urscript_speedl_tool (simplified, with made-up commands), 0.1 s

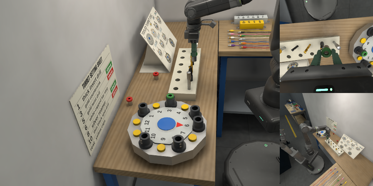R 182 668 1172, -3 100 -9, -23 -10 -97, 33. Base. Camera 895, -8 60 80, 99 13 0

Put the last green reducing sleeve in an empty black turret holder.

speedl(in_tool([-0.010, 0.243, 0.003, -0.04, -0.04, 0.00]), a=5)
rq_move(213)
set_base([0.000, 0.000, 0.00])
